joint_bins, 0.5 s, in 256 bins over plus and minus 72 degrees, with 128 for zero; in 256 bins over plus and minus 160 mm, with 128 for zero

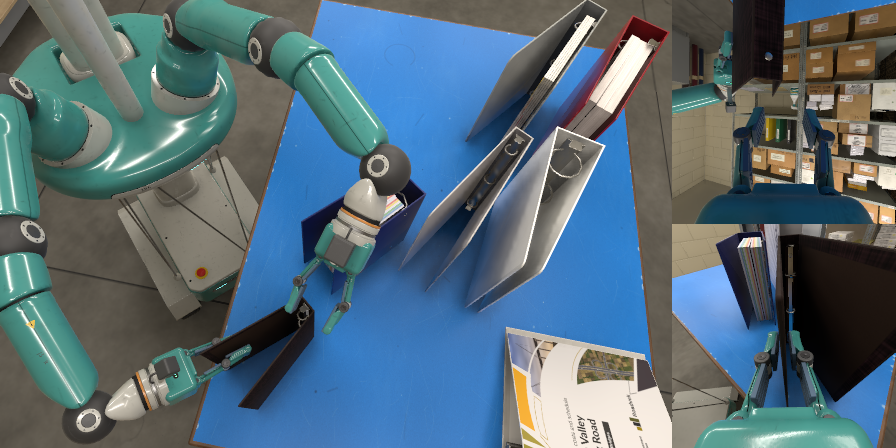R joints 7 74 34 -124 -81 72, 687 -48 1023, 7 96 -26, 100 -8 0, 13. L joints -1 56 38 38 64 102, 734 71 1157, 39 -77 -50, 89 45 0, 50. Torso joints 588. Camera 854 -3 1794, -31 26 -91, 56 83 5

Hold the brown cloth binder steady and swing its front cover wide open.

128 128 127 128 128 128 0 127 131 127 128 126 127 133 128
